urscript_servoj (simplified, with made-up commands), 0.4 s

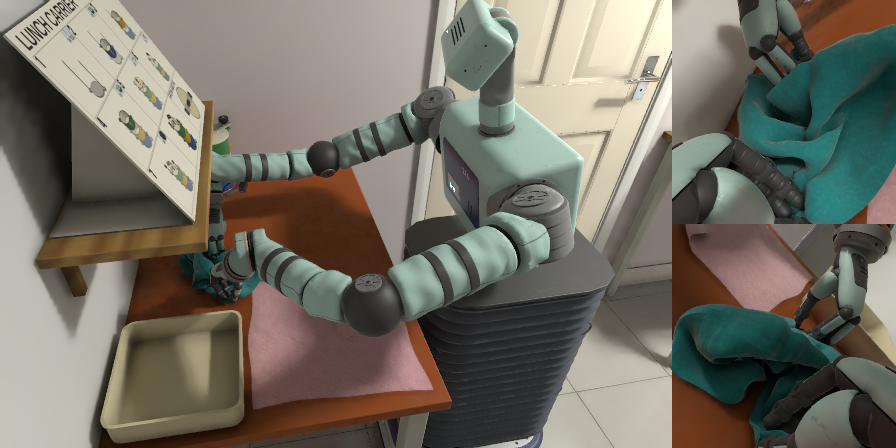R joints 71 22 -13 44 100 -107 -38, 645 -126 14, 0 0 -100, 5 100 0, 6, tips 12 30 106, 18 49 107, 4 48 105. L joints 86 38 -77 78 82 -52 38, 624 19 13, 0 0 -100, -75 66 0, 7, tips 13 -27 104, 18 -47 106, 4 -47 105. Torso joints 175. Base. Camera 527 788 753, -14 -79 -59, -99 17 1
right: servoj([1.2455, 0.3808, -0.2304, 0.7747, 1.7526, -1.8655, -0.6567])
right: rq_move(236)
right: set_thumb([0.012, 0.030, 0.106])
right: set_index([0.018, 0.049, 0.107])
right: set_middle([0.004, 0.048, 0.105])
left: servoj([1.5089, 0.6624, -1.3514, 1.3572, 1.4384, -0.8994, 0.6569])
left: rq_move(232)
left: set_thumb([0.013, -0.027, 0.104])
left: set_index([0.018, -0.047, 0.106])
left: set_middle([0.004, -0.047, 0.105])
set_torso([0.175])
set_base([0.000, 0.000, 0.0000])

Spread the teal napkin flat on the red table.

right: servoj([1.2463, 0.3791, -0.2319, 0.7643, 1.7452, -1.8600, -0.6669])
right: rq_move(255)
right: set_thumb([0.013, 0.037, 0.105])
right: set_index([0.018, 0.046, 0.105])
right: set_middle([0.004, 0.042, 0.105])
left: servoj([1.5053, 0.6591, -1.3535, 1.3527, 1.4343, -0.8967, 0.6543])
left: rq_move(255)
left: set_thumb([0.013, -0.034, 0.105])
left: set_index([0.018, -0.039, 0.104])
left: set_middle([0.004, -0.040, 0.105])
set_base([0.000, 0.000, 0.0002])
